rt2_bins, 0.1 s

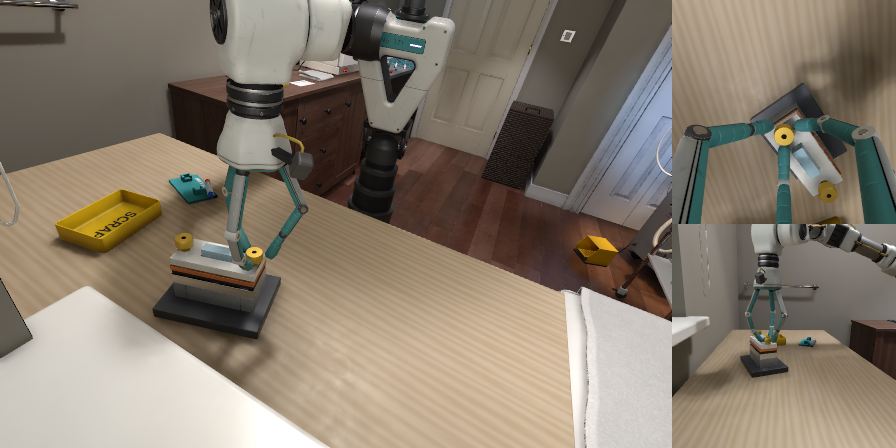R 711 -31 893, 0 0 -100, 60 -80 0, 29, tips 0 -21 199, 19 10 199, -18 10 199. Base. Camera 1042 172 1214, -80 -22 -55, -35 93 14

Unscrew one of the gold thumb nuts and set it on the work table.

0 128 128 128 128 128 87 212 128 128 128 128 128 128 128 128 128 128 128 128
